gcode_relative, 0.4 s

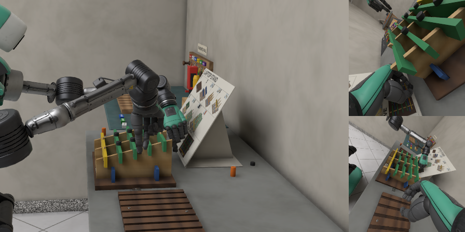R 495 -306 159, 0 0 -100, 35 94 0, 22, tips 15 28 124, 24 65 126, 6 65 125, -10 40 66, -21 39 60. L 694 56 37, 25 -4 -97, 13 99 0, 2, tips 15 -35 124, 16 -59 125, 6 -44 67, -10 -40 59, -21 -40 54. Base. Camera 226 -1507 531, 28 93 -23, 96 -28 3

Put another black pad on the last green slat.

T2 G91 G1 X-4.6 Y-3.3 Z63.3 A0.0 B-0.1 C0.7 S0.4
T2 M100 (middle) 0.0 -0.1 -1.5
T2 M100 (ring) -0.5 -0.8 -1.4
T2 M100 (little) -0.4 -1.2 -2.2
